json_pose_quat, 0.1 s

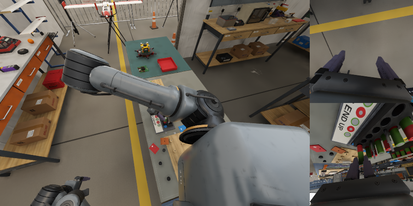R 131 -386 100, -64 31 -70, -44 -90 0, 17. L 534 30 20, 0 0 -100, 0 100 0, 94. Base. Head -85 55. Camera 166 -72 716, 5 -57 -82, -100 -8 0
{"right": {"position": [0.131, -0.386, 0.100], "rotation": [0.087, -0.899, 0.208, 0.375], "gripper": 0.017}, "left": {"position": [0.534, 0.030, 0.020], "rotation": [0.000, 0.000, 1.000, 0.000], "gripper": 0.094}, "base": [0.000, 0.000, 0.000], "head": [-1.490, 0.964]}

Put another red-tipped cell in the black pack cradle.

{"right": {"position": [0.130, -0.387, 0.094], "rotation": [0.087, -0.898, 0.210, 0.376], "gripper": 0.000}, "left": {"position": [0.533, 0.030, 0.020]}, "head": [-1.488, 0.964]}
